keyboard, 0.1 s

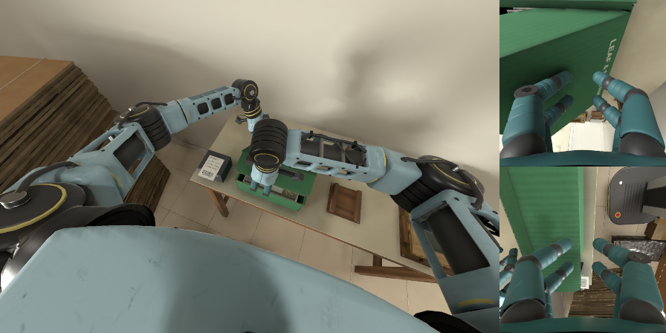R 47 464 220, 5 99 13, -37 14 -92, 25, tips 19 -21 131, 19 21 131, -19 21 131, -19 -21 131. L 67 536 427, 38 91 -19, 38 4 92, 26, tips 19 20 131, 19 -22 131, -19 -21 131, -19 21 131. Base. Camera 729, 0 87 50, 100 0 0

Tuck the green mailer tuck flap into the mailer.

R> f11 s2 L> z4
